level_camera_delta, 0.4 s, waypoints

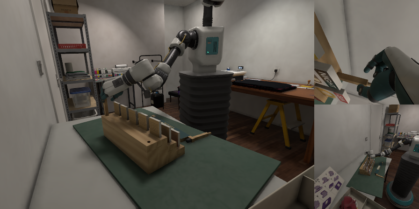R -231 184 719, -52 62 58, -75 -1 -66, 17, tips 15 25 124, 16 69 126, 6 45 71, -10 40 64, -22 40 57. Base. Camera 387, -1 29 96, 100 4 0

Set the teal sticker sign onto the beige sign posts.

R504490495501500501501t500500500i499500500m500500502r500500502l500499501 B500500500
